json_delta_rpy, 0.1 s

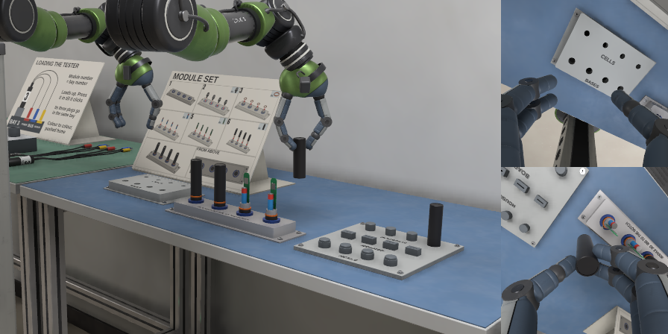R 502 -184 178, -1 1 -100, -72 70 1, 14, tips 0 -15 145, 12 17 146, -12 15 146. L 485 299 167, 1 1 -100, 43 -90 -1, 60, tips 0 39 146, 12 -38 147, -12 -38 147. Base. Camera -533 -1002 388, 72 66 -20, 68 -73 2

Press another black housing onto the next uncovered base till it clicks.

{"right": {"position": {"x": -9.1, "y": 19.3, "z": 3.9}, "rotation": {"roll": 0.2, "pitch": 0.1, "yaw": 0.0}, "grip": 0.00}, "left": {"grip": 0.48}}
